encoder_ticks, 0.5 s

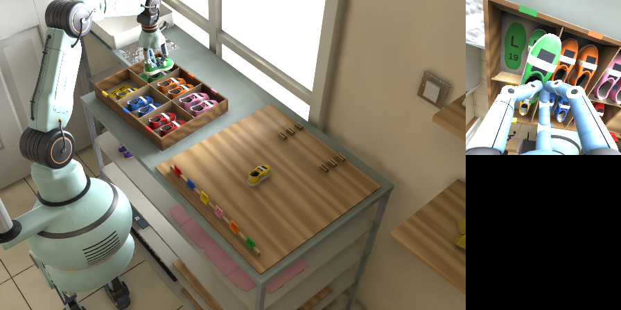R joints 70 29 81 10 66 117, 191 -523 942, -2 -2 -100, -99 17 1, 1, tips 0 -10 147, 7 5 146, -5 5 146. Torso joints 165. Base. Camera -1265 309 2144, 54 -45 -71, -63 -77 1
2839,2382,2968,2163,2795,3375,1,0,-10,147,7,5,146,-5,5,146,165,0,0,2048

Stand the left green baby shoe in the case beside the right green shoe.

2772,2429,2878,2156,2822,3356,0,0,1,141,-2,-4,139,5,-3,138,165,0,0,2048
